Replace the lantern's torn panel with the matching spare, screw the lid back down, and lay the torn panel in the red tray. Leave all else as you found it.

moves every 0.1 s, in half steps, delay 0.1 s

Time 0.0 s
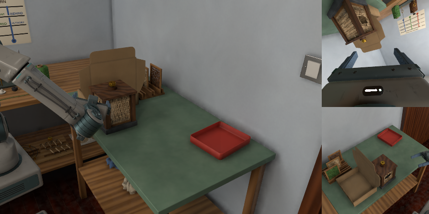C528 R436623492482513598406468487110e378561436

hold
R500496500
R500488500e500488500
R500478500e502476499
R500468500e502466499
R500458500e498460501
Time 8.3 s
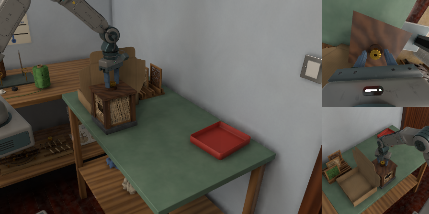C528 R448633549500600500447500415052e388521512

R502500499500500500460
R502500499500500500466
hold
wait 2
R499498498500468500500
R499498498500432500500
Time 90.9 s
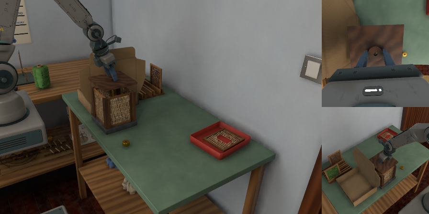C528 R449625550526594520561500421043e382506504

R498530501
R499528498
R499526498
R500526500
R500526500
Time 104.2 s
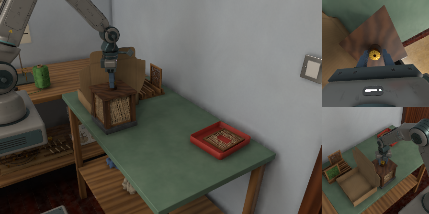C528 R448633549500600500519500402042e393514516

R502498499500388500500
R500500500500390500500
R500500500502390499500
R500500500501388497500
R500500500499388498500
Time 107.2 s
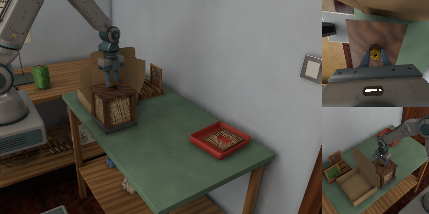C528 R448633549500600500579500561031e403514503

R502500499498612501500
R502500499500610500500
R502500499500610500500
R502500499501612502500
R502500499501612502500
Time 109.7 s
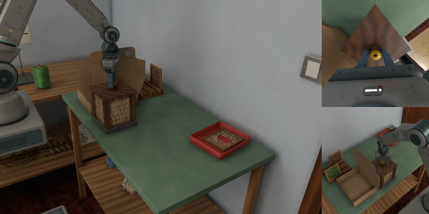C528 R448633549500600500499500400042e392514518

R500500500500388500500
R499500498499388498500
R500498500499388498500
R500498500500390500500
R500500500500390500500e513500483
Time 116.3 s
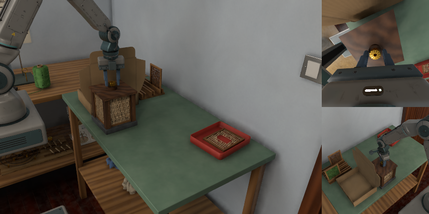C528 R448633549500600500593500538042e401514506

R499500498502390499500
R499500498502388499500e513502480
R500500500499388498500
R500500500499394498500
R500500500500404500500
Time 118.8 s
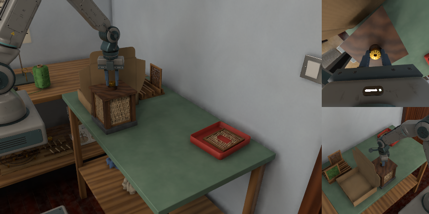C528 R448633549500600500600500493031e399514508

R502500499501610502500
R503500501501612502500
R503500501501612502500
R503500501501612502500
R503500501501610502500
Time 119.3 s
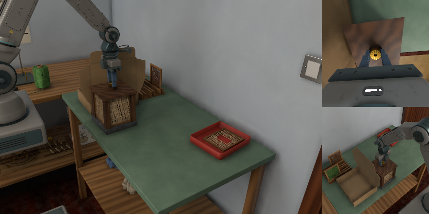C528 R448633549500600500545500411031e395514514

R503500501501610502500
R503500501501606502500
R503500501501596502500
R503500501500570500500
R503500501502534499500
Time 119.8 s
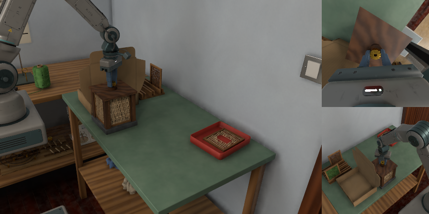C528 R448633549499600500454500411031e391515520

hold
hold
R503500501500498500511
hold
hold
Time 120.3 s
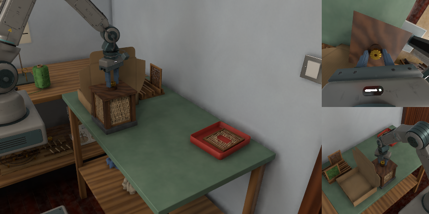C528 R448633549499600500446499416042e390515521

R500500500502500499500
R500500500502494499500
R499500498500464500500
R499500498499430498500
R500500500499406498500
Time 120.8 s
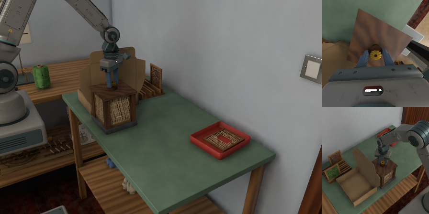C528 R448633549500600500463500407042e390515520

R498500501500394500500
R500500500500390500500
R500500500500388500500
R500498500499388498500
R500498500499388498500
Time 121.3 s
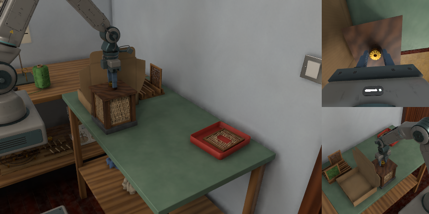C528 R448633549500600500557500418042e395514514

R499500498500390500500e513500483
R499500498500390500500
R500500500500388500500
R500500500502388499500
R500500500502390499500
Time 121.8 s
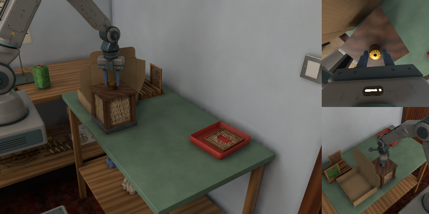C528 R448633549500600500600500508042e399514508

R500500500499390498500
R500498500499388498500
R500500500500388500500
R499500498500390500500
R499500498502392499500
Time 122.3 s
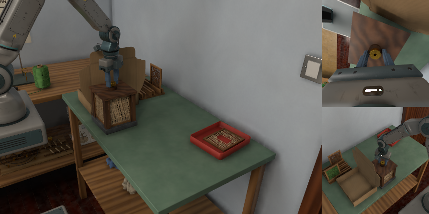C528 R448633549500600500545500589042e404515502

R499500498502398499500
R500500500501414497500
R500500500500448500500
R500500500500482500500
hold
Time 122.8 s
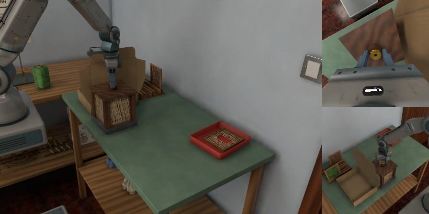C528 R448633549500600500475500597042e409516496

R500500500500500500460
R500500500500500500460
R500500500500500500469
hold
R502500499500508500500
R502500499500536500500
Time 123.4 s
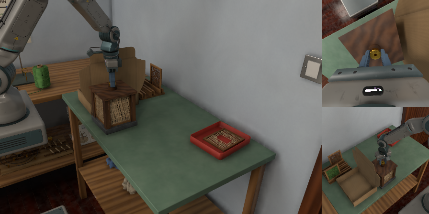C528 R448633549500600500474500597031e409516496

R502500499500570500500
R502500499501594502500
R502500499501606502500
R502500499501612502500
R502500499498612501500
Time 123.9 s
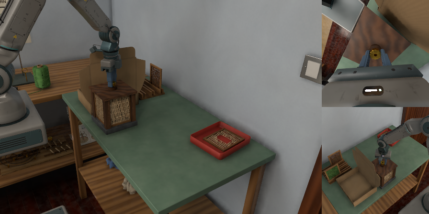C528 R448633549500600500538500592031e405515500

R502500499498612501500
R502500499501612502500
R502500499501612502500
R502500499499612503500
R502500499499612503500
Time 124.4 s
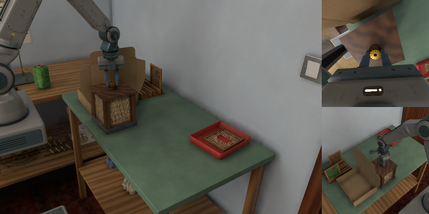C528 R448633549500600501599500514031e400514506

R502500499499610503500
R502500499499610503500
R502500499501612502500
R503500501501612502500
R503500501501612502500
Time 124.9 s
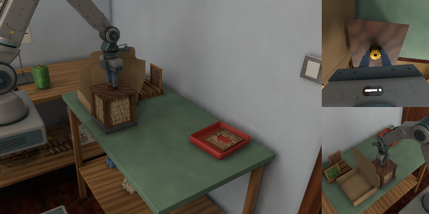C528 R448633549500600500563500422031e395514512

R503500501501612502500e479504530
R503500501500610500500
R503500501500602500500
R503500501500586500500
R501500502500552500500
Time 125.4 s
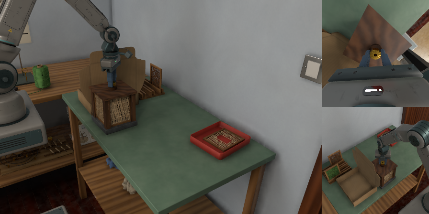C528 R448633549500600500468500405032e390515520

R499500503502520499500
hold
hold
R499500503503500501529
hold
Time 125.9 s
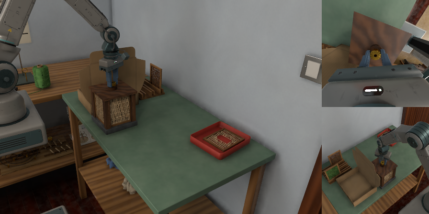C528 R448633549500600499447499415031e389515521

hold
R500500500500500500500
R500490500
R500474500
R499458498502498499500
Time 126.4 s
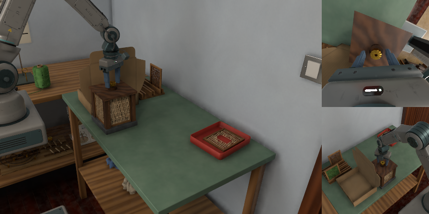C528 R448632550500600500447500415060e389515521

R499446498502496496500
R500438500506490491512
R498434501510482486500
R496432498512478481509
R494430494511478479500
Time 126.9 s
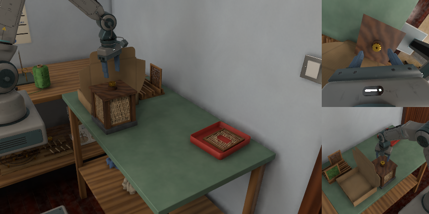C528 R448618549506600505454507412072e382508511

R493432493509478480500
R493436493510480482500
R491446494508482486500
R492460495505488490500
R496478498503494493500
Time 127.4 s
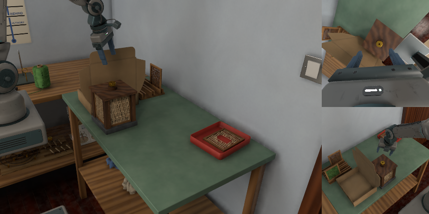C528 R446600548521596517474522406080e371502494

R500492500
R500498500
hold
hold
hold
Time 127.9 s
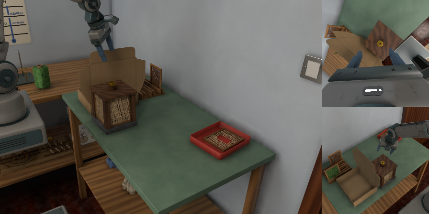C528 R446597548523595518477524406080e369501490

hold
hold
hold
hold
hold
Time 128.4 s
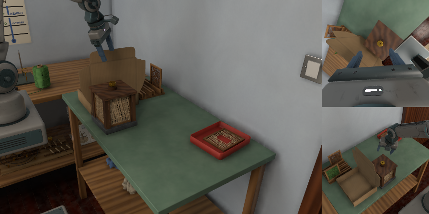C528 R446598547523596518477524406080e369501490

done
